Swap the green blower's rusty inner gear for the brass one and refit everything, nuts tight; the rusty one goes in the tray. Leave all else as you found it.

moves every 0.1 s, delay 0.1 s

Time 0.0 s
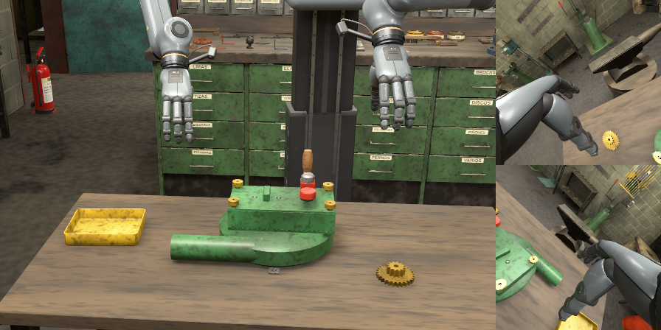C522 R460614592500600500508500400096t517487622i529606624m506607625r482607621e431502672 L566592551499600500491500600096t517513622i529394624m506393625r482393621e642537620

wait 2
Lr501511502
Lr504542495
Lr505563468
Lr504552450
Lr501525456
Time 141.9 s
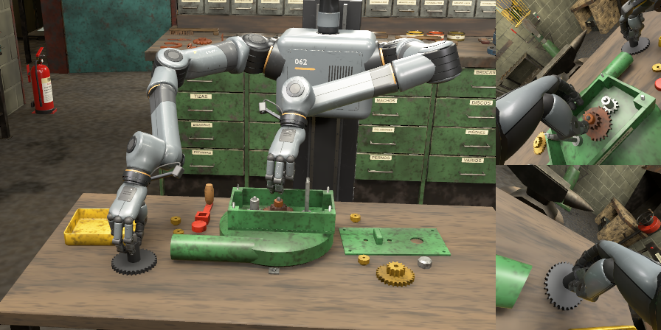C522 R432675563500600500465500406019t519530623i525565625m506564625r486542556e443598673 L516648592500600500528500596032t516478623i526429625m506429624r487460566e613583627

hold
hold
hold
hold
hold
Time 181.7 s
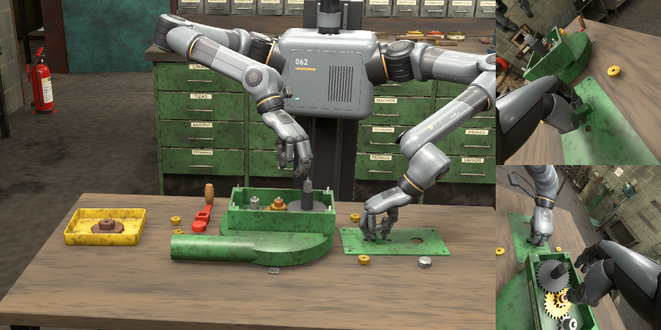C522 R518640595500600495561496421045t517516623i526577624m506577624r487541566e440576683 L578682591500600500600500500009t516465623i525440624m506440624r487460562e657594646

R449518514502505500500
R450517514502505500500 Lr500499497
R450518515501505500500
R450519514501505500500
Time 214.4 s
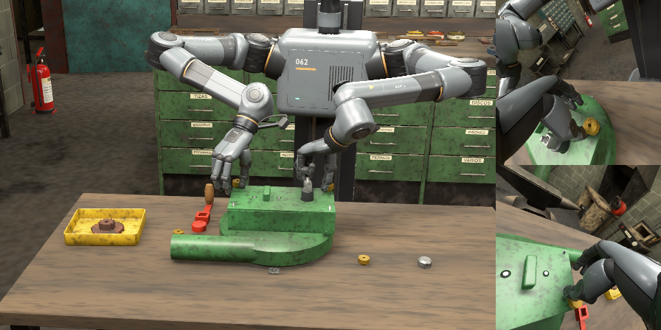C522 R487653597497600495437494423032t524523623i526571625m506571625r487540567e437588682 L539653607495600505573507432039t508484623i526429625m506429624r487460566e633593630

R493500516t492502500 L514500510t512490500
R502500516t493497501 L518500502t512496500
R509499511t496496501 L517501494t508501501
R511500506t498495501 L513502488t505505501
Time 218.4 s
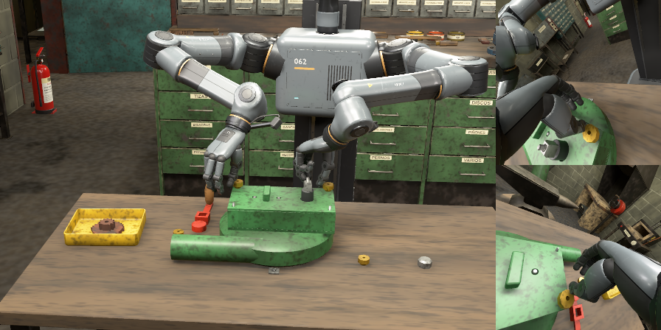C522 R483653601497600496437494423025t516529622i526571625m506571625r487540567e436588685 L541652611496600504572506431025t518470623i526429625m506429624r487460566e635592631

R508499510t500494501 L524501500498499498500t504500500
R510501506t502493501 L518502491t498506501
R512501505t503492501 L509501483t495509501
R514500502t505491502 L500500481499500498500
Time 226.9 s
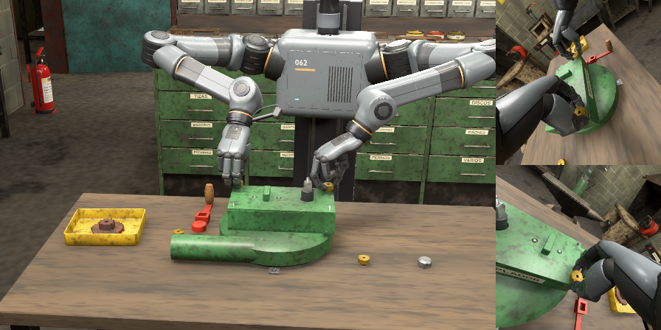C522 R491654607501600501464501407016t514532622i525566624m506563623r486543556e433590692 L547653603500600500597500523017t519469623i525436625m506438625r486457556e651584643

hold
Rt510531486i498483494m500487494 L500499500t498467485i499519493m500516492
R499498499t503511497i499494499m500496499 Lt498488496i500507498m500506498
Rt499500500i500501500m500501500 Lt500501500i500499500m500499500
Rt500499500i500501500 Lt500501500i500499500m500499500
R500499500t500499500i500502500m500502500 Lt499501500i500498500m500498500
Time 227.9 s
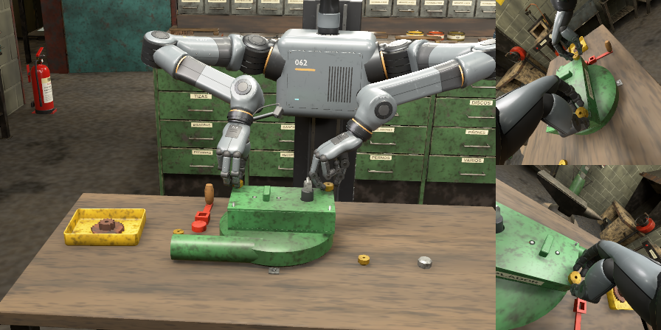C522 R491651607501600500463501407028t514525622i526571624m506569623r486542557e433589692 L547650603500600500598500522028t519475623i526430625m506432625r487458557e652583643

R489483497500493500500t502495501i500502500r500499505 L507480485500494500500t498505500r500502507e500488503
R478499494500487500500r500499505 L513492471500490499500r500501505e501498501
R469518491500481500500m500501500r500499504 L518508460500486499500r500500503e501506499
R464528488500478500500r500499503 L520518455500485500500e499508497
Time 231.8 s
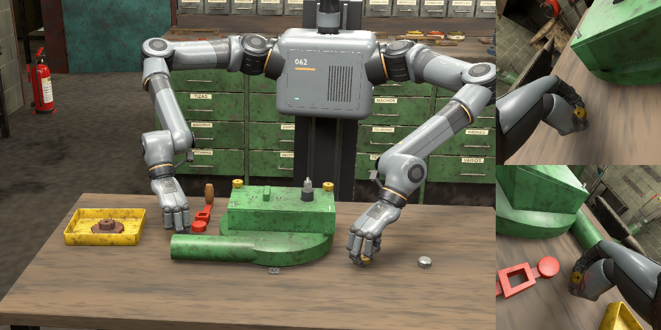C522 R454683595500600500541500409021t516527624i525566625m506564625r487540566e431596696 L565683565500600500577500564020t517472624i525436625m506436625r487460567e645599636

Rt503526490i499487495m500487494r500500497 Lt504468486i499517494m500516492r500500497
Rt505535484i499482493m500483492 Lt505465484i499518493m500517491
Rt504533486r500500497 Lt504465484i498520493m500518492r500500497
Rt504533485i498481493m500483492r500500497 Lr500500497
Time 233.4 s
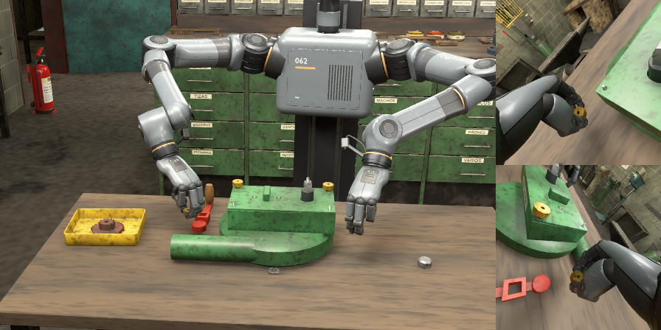C522 R465663591500600500578500437016t517531622i525565624m506562624r486542556e434594689 L559660569500600500525500597017t517470623i525437625m506437625r486457556e645596636

R532470485500459500500e523505456 L482471509500453500500
R532469485500458500500e530504452 L482472510501453499500
R532470486500458500500e538501449 L483474510501454499500
R532472486500459500500e547498450 L483479511501454499500e446494487
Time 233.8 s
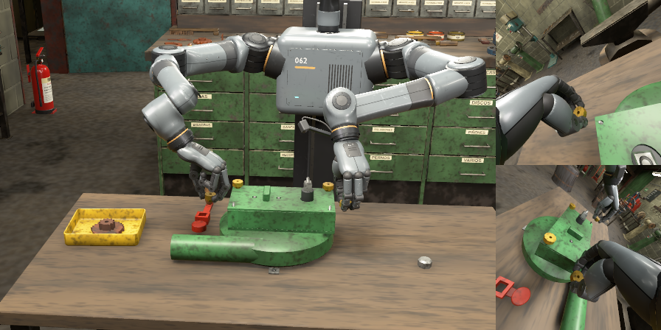C522 R479650584501600500600499495016t517531622i525565624m506562624r486542556e446596669 L551648572500600500457500590017t517470623i525437625m506437625r486457556e627593629

R531475485500460501500e557494451 L484483511501454499500e444486492
R524490489500470501500 L486495509500462499500e452481497
R515509495501482501500 L489509507500472499500e461486500
R505516498501492501500 L494514504501484500500e477492501
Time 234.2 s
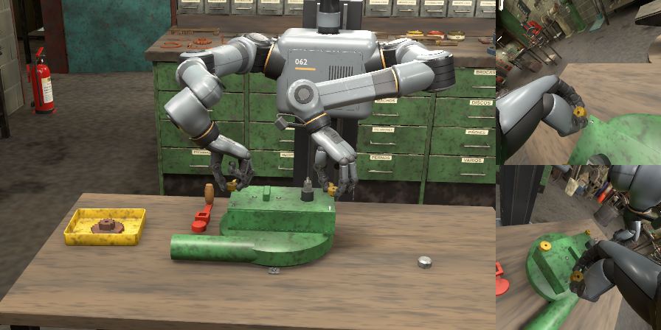C522 R489646580501600500592499539016t517531622i525565624m506562624r486542556e466595654 L546646576500600500415500553017t517470623i525437625m506437625r486457556e607587626

R501513499 L497513502501494500500e490496501
R500507500 L500509501e496499500
R501502500 L501503501500500500500
hold
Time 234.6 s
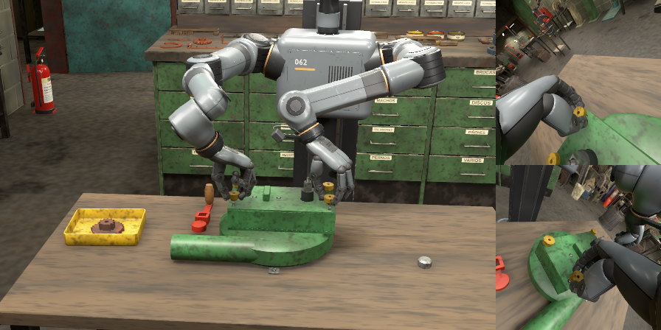C522 R490650580501600501591499541016t517531622i525565624m506562624r486542556e469597653 L545650576500600500412500548017t517470623i525437625m506437625r486457556e604586627

hold
R499502500499500500500 L500502499
R498504501 L500503499
R499505501 L500505500
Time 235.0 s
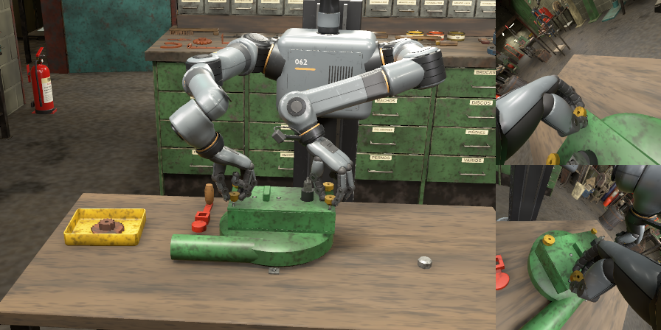C522 R489651580501600500591499541016t517531622i525565624m506562624r486542556e468597653 L545650576500600500412500548017t517470623i525437625m506437625r486457556e604587626

R500505500 L500505500
R501503500 L500503500
L500501500
hold
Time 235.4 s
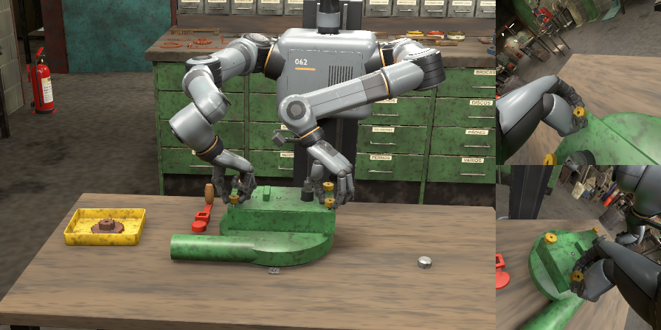C522 R490653580501600500591499541016t517531622i525565624m506562624r486542556e468598653 L545652576500600500412500548017t517470623i525437625m506437625r486457556e604587626

R500500500
R500500500
R500501500500501500500 L500501500500501500500
R500501500500502500500 L500501501500503500500
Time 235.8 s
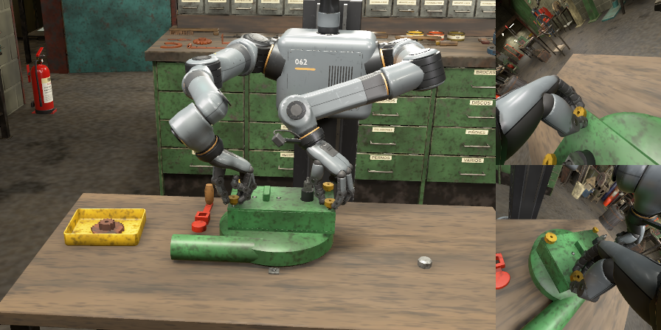C522 R489653580501600500592499540016t517531622i525565624m506562624r486542556e468598653 L545652576500600500413500549017t517470623i525437625m506437625r486457556e604587626

R500501501500504500500 L500502501500505500500
R500502501500507500500 L500502501500507500500
R500502500500512500500 L500502501500511500500
R500501500500518500500 L500502501500518500500
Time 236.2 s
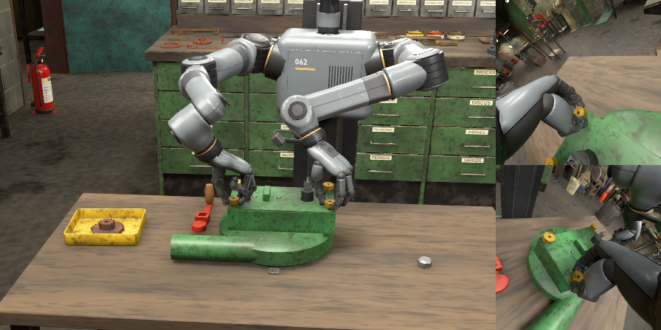C522 R489654580501600500595499530016t517531622i525565624m506562624r486542556e463599656 L545653576500600500419500558017t517470623i525437625m506438625r486457556e607587626

R500501501500529500500e467496524 L500502501500529500500e524491502
R500501501500538500500 L500502500500538500500
R500501501500543500500t504532485m500484493r500501500 L500502501500543500500
R500501500500544500500e470486532 L500502501501544500500t502471488i499517493m500515493
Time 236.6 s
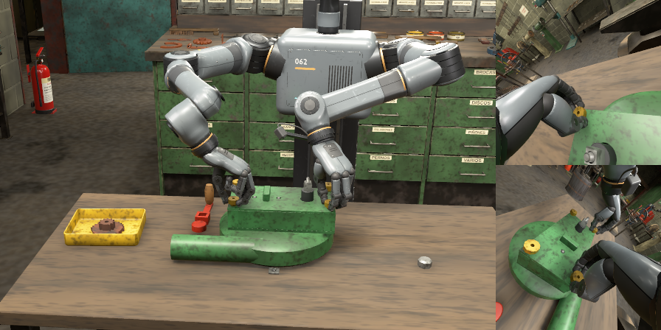C522 R489653580500600500597500478016t516531622i525564624m506562624r486543556e448596668 L545653576501600499458501591017t517470623i525437625m506438624r486457556e620584628

R500502500500544500500 L501502500501545501500e538496510
R499502500499543500500 L501502500501544501500
R499502500499541500500 L501502500500541500500t504469487i499518493m500516492
R500502500500538500500 L501502500500538500500t504467486i498519493m500517492
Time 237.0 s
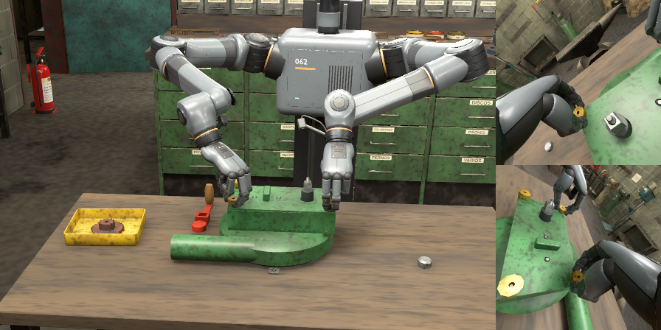C522 R489653580500600500565500424016t516531622i525564624m506562624r486543556e440588679 L545653576501600499522501598017t517470623i525437624m506438624r486457556e634583632

R500501500500527500500 L501502500500528500500e515498507
R500501500500512500500 Lm500518492
hold
L501501500501500500500
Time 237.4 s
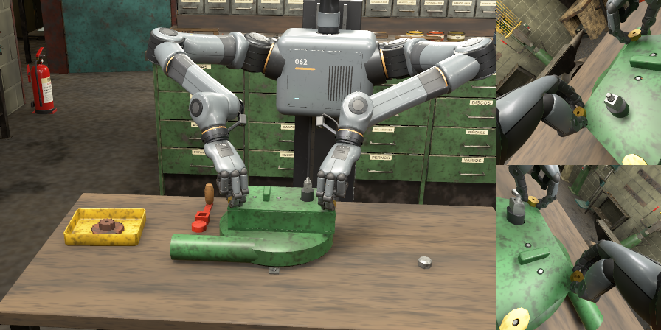C522 R490653580501600500544500410016t516531622i525564624m506563624r486543556e439585681 L545653576501600499545501589017t517471623i525438625m506438624r486457556e638582634

hold
Rt505531487m500484493 Lt504470487i499518493m500516492
R500500499499500500500t502516495i499491497m500492497 L500501499499500501500t501485496i499509498m500508497
R500498497498500499500t500499500i500500501m500499500 L500499497498500501500t500501500i500499500m500501500
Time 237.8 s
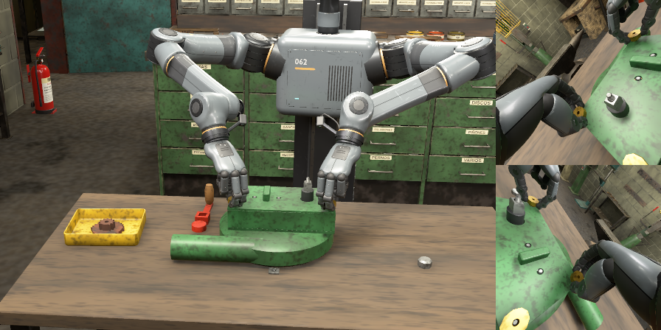C522 R490653580501600499544499410017t516530623i525564624m506563624r486543556e439586681 L545653576500600499545501589017t517471623i525438625m506438624r486457556e638582634

R504498495497500499500i500501500m500501500 L501498493497500502500m500499500
R510498494496500498500t500500499i500502500m500502500 L503498488496500502500t500500499i500498500m500498500
R513498493496500498500t500501499i500503500m500503500 L504499484496500502500t500499499i500497500m500497500
R513499489t501502499i500504500m500504500 L502500482t499497499i500496500m500496500
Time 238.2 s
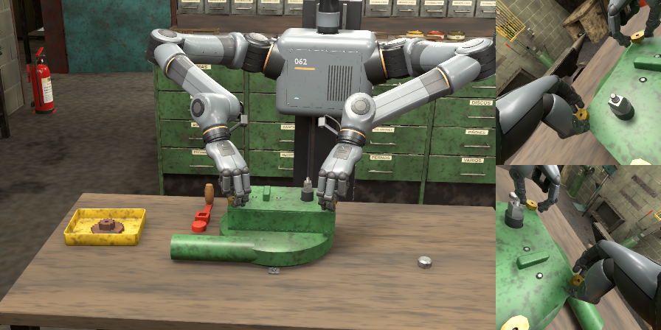C522 R492653579503600495544494410028t514520623i525566624m506564624r486543556e439587681 L546652573498600494546507589029t517481624i525436625m506436625r486457556e639584635

R511499485t503503499i500505500m500506500r500498504 L497500482t500497499i501493500m500493500r500502504
R507500483500500500500t503507499i500503500r500499505 L492500484t501494499r500503506
R500500483t501511499r500499505 L487500489t503493499r500502508
R492500484t498511499i500501500m500502500r500499505 L483499495t504492500i500499500
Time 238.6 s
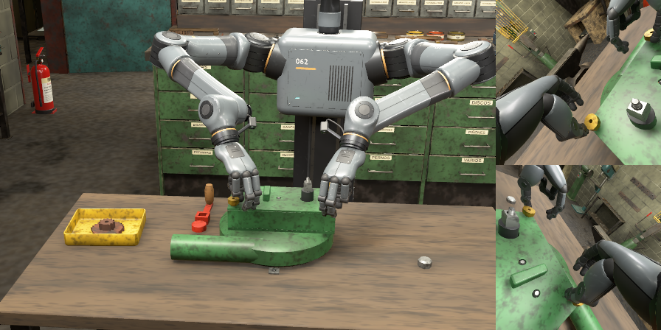C522 R497653573504600495544494410034t521519623i526570624m506570624r487542561e442588675 L545653567497600493545507589036t513481623i526429625m506429625r487460562e636585633

R485500489t496508500r500499505e503499496 L482498503t505492500r500500504
R481500497t495504500r500499504e499497502 L482499511t507494500
R482500505t495499501 L487500516t507499501r500500502e496497499
R486501510t495495501 L496500516t506505502
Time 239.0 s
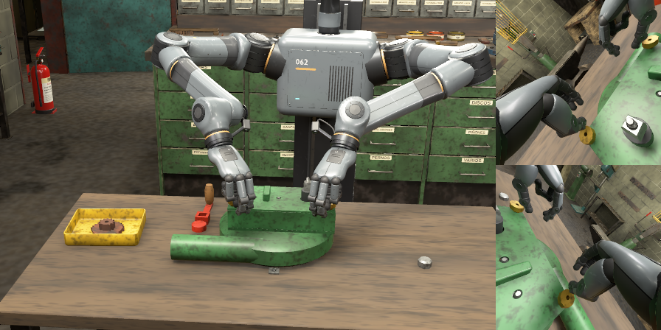C522 R491652571504600494544493410022t518533622i526571624m506571624r487541566e442587676 L539652569497600493546507589023t518468622i526429625m506429625r487460566e633584632

R492501512t497491502 L505500513t503508502
R499501512t499488502 L511500510t501508501
R504501511t501489502 L513500506t498508501
R509500510t502492501 L515500501t496508501
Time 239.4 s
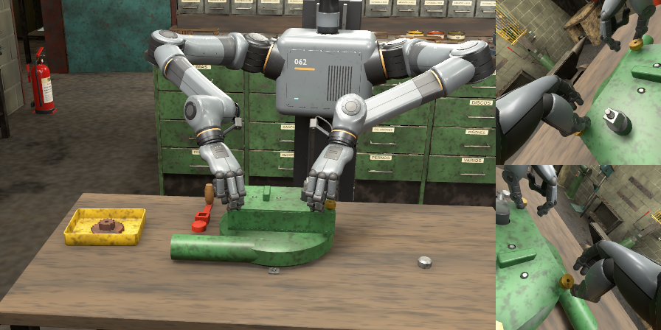C522 R488653576503600494544493410032t513523624i526571624m506571624r487540566e439587680 L541652574497600493546508589030t523475624i526429625m506429625r487460567e636584633

R512499507t504495500 L515500496t494507500
R514499502t504499500 L514500491500499500500t493504500
R513500497t503501500 L509501487t493499499
R510501493t502504500 L502500486t495496499
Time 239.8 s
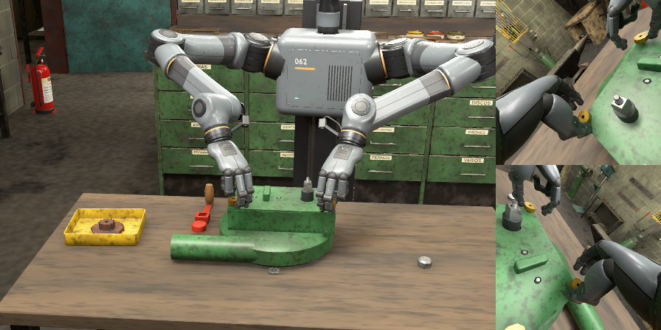C522 R494653578503600494544494410040t517515624i526571624m506571624r487540566e440587679 L547652572497600493545507589039t517484624i526429625m506429625r487460567e640584635

R505500490t501507499 L495500488t498495499
R502500488t500509499 L491500489t500495499
R498500486t499511499 L488500492t502493500
R491500485t497510499 L484500495t504492500
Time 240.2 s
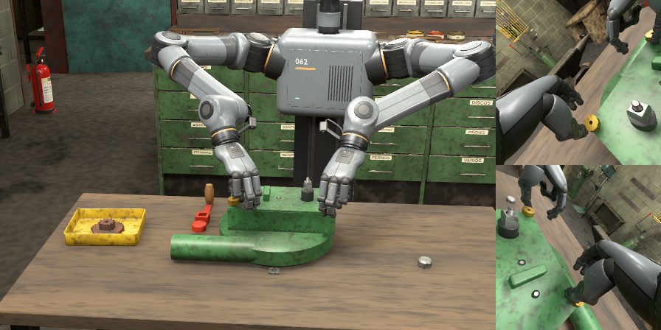C522 R497653574504600495544494410035t521519624i526571624m506571624r487540566e442588675 L545652567497600493545507589037t511482623i526429625m506429625r487460567e636585633

R485500489t495508499 L482500502500501500500t505492500
R481501497 L483500510t507494500e491497497
R482501505t495500500 L489500516t507499501
R486501510t497495500 L497500517t506504501
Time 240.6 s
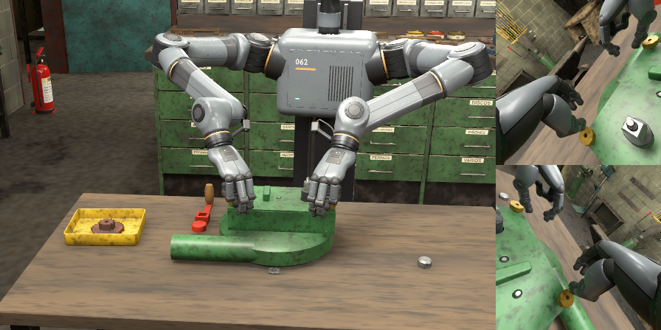C522 R491653571504600494544493410022t517532622i526571624m506571624r487540566e442588676 L539652569497600493546507589025t516470622i526429625m506429625r487460567e633584632

R492501512t497491501 L505501514t504507501
R499501512t499489502 L511501510500499500500t501508501
R503501512t501489502 L513500506t499508501
R508501511t503491501e498495505 L515500502t497509501
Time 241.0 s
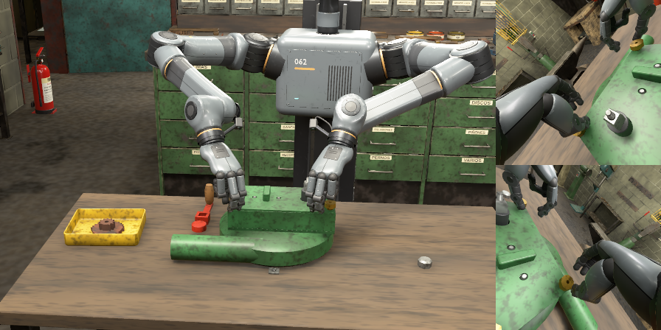C522 R488653576503600494544493410031t512523623i526571624m506571624r487540566e439587680 L541652574497600493546507589029t523474623i526429625m506429625r487460567e636584633

R512500507t505495501 L516501497t495508501
R513499502 L515501492t492506501
R513501498t504502500 L510501487t492501500
R510501493t503505500 L504501485t493497499
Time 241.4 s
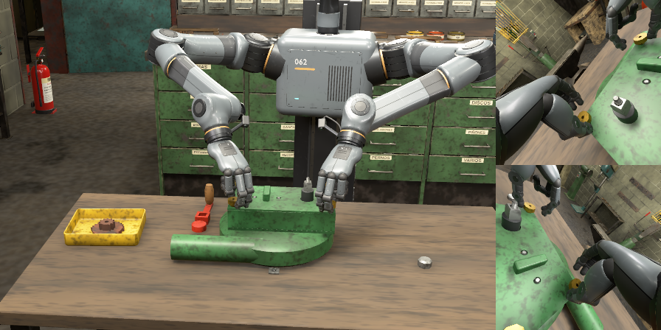C522 R494653578503600494544493410040t517514624i526571624m506571624r487540566e440586679 L546652572497600493545507589040t517485624i526429625m506429625r487460567e639584635

R506501490t502508500 L496501488t497495499
R502500488t500509499 L491500490t499494499
R497500487t498510499 L488499492t501494500
R491500486t497509499 L484500495t503493500
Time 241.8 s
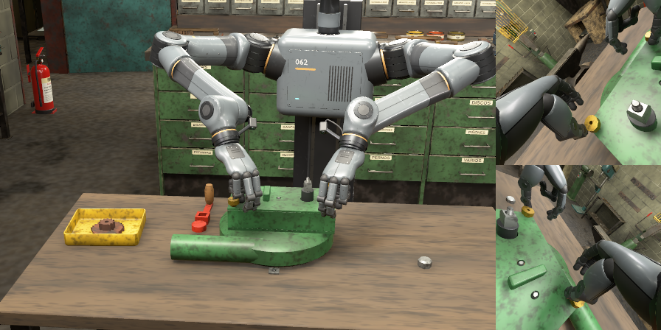C522 R497653573504600495544494410034t521521624i526571624m506571624r487540566e442587675 L545652567497600493545507589037t511482623i526429625m506429625r487460567e636585633

R485501490t495506499 L483500502t505493500e487498495
R481501497 L485500510t507495500
R483501505t496499500 L490500516t508499500
R486501510t496495501 L497501517t507504501
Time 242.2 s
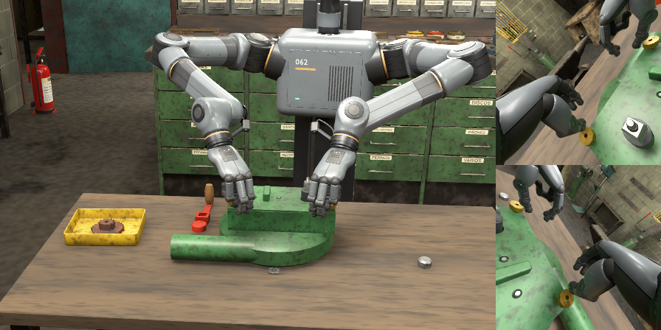C522 R491653571504600494544493410023t517532622i526571624m506571624r487540566e442587676 L539652569497600493545507589025t516470622i526429625m506429625r487460567e633584632

R492501512t497491501 L505501514t504507501
R499501513t499489502 L511501511t502509501
R503501512t501488502 L513500506t499509501
R508501511t503491501 L515500502t497509501
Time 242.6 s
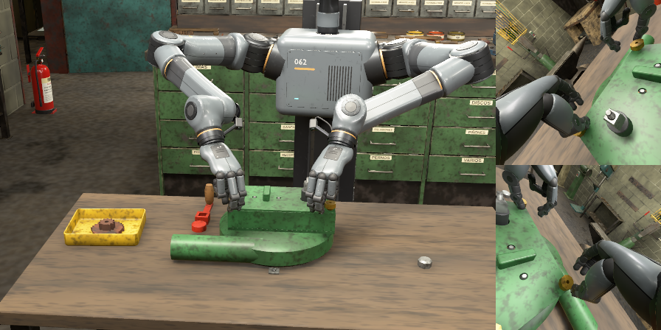C522 R488653576503600494544493410032t512523623i526571624m506571624r487540566e439587680 L541652574497600493546507589029t523475623i526429625m506429625r487460567e636584633

R512501507t504495501 L516501497t495508501
R513500503t504499500 L515501492t492505501
R513500498 L510501488t492500500
R510501493t503504500 L504501486t493495500
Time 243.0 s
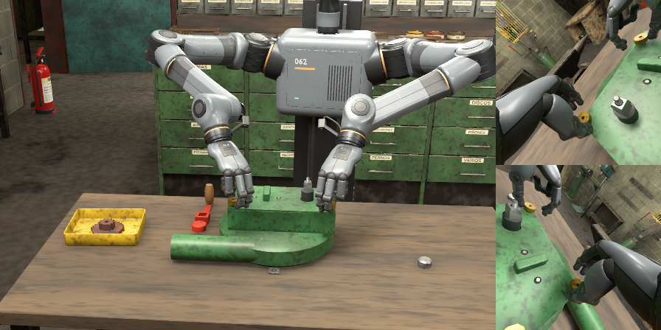C522 R494653578503600494544493410040t517515624i526571624m506571624r487540566e440587679 L546652572497600493545507589040t517485624i526429625m506429625r487460567e639584635

R507501496501500501500t501507500 L502501489501500499500t497494499
R506501503502500502500t500509499e503495497 L506501494503500498500t499493499
R501500508503500501500t499509499 L507500503t502496500
R492499511 L504500513501500500500t503498500
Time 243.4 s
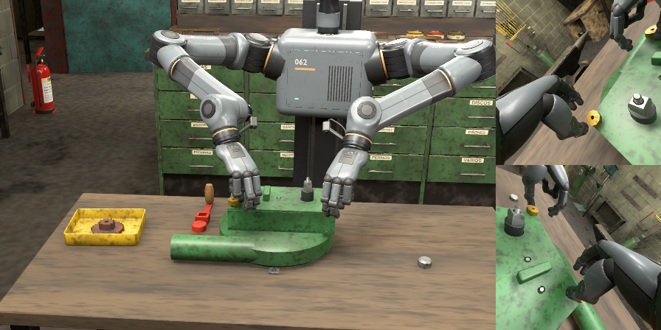C522 R496653578502600497544497410033t518522624i526571624m506571624r487540566e441586678 L548653569499600496545504589033t514478623i526429625m506429625r487460567e639584635

R484500509501500501500t499501500 L497500518501500499500e502494502
R481501504502500502500t499499500 L489500518503500498500
R485501500503500501500 L489500512
L495501504502500499500
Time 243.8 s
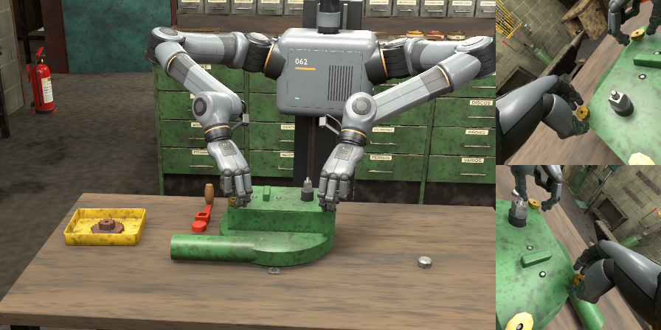C522 R489653581500600500544500410032t517523623i526571624m506571624r487540566e439585681 L545653576500600499545501589033t517478624i526429625m506429625r487460567e638582635

R500499498 L500500500501500500500
R502499499
hold
hold
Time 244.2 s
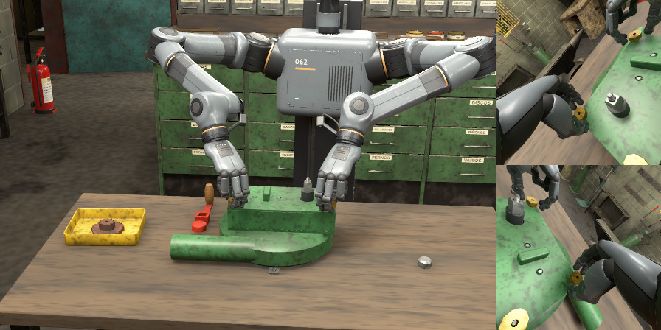C522 R490653580500600500544500410032t517522623i526571624m506571624r487540566e439585680 L545653576500600500545500589033t517478624i526429625m506429625r487460567e638582634

R501500496499500499500 L499500496498500501500
R504499493497500498500 L498500492497500502500
R508499494496500498500 L501499491496500502500
R511499497496500498500 L504499490496500502500
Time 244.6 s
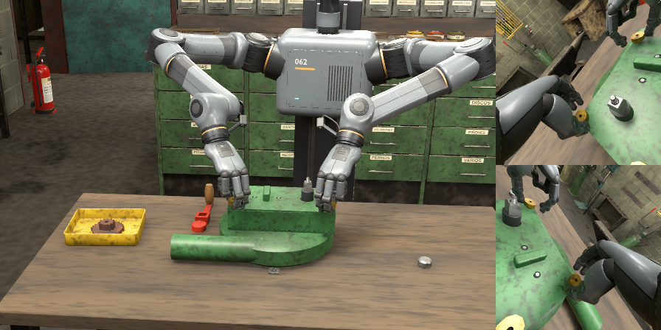C522 R491653578502600497544496410036t516519624i526571624m506571624r487540566e439586680 L545652574498600496545504589037t517482624i526429625m506429625r487460567e638583634

R513500495t501504500 L504500487t500495500
R511500491t501506499 L501500485499500501500t499492499
R508500487499500500500t501508499 L496501486t500489499
R503501485t500511499 L491501488t502487499
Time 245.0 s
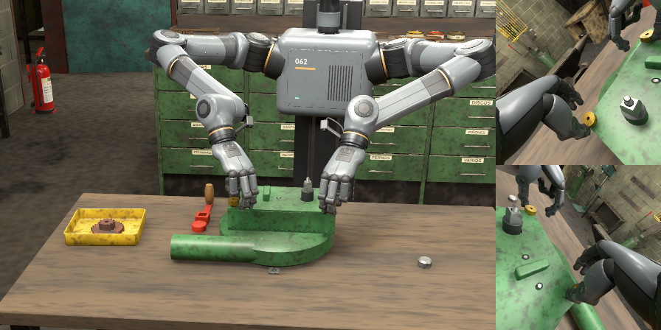C522 R496653576503600495544494410039t519516624i526571624m506571624r487540566e441587677 L546652569497600494545507589039t514484624i526429625m506429625r487460567e638584634

R496501484t498511499 L486501492t504487499
R489500487t496508499 L482500498t505490499
R484500494 L483500506t505494499
R482500501t496500500 L487500513t505499500
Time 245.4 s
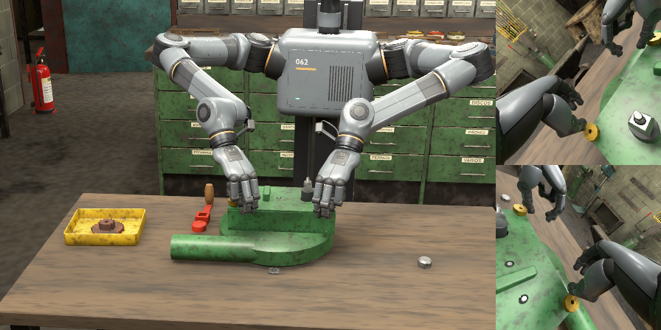C522 R494653571504600494544493410025t518530622i526571624m506571624r487540566e443588675 L541653567497600494545507589024t516469622i526429625m506429625r487460567e633585632

R485501506t497496500 L495500515t504503501
R490501510t497492501 L502500514t502505501e506496503
R496501512t498490502 L508500511t500506501
R500501513t500488502e496496507 L511500508t498509501
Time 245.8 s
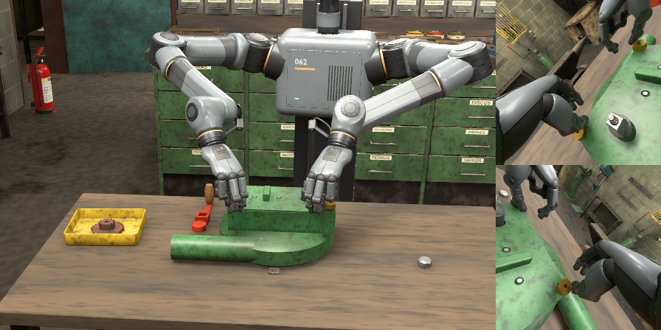C522 R488653573503600494544493410024t514530622i526571624m506571624r487540566e440587679 L539652573497600494545507589024t522469622i526429625m506429625r487460567e635584632

R506501513t502488502e497495506 L514500504t496510501
R511500510t504491501 L516500501t495511501
R513499505 L516502503503499498500t493511501
R514500501t504499500 L514503505506499496500t491509501
